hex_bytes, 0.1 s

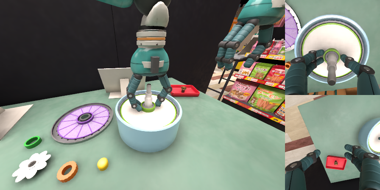R 268 55 276, 0 100 0, -98 0 -19, 62, tips 0 -40 146, 12 39 147, -12 39 147. L 18 160 229, 0 100 0, 98 0 19, 41, tips 0 29 146, 12 -29 146, -12 -30 146. Base. Head -11 30. Camera 250, 0 50 87, 100 0 0

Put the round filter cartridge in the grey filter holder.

80080080080080080080680080080080080080080080080080080080080080080093C8008128008007E38008007E3800800800800800800
